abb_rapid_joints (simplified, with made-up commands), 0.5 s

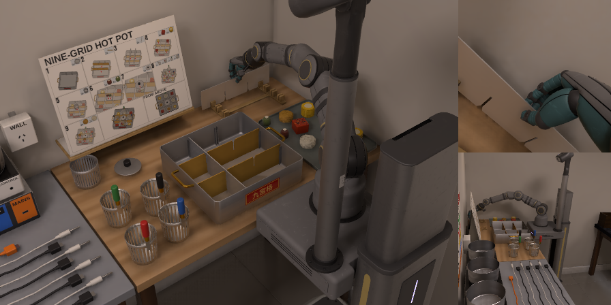R joints 30 61 27 54 -12 21 -16, 719 -146 79, 21 0 -98, 98 -1 21, 4, tips 13 30 104, 20 47 106, 6 47 105. Torso joints 519. Base. Camera -680 834 1109, 65 -44 -62, -58 -81 -3
MoveAbsJ [30.2,61.1,27.5,54.2,-12.2,21.3,-16.4], v10, fine, tool0;
g_MoveTo 4.5;
Set_thumb [13.1,29.9,104.3];
Set_index [20.4,46.7,105.7];
Set_middle [5.8,47.3,105.3];
Set_torso [519.0];
Set_base [0.0,0.0,0.0];

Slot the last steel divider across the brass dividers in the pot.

MoveAbsJ [30.3,61.2,27.4,54.6,-12.2,20.9,-16.5], v10, fine, tool0;
g_MoveTo 0.0;
Set_thumb [14.0,44.7,99.7];
Set_index [18.4,36.1,103.2];
Set_middle [4.8,38.7,102.8];
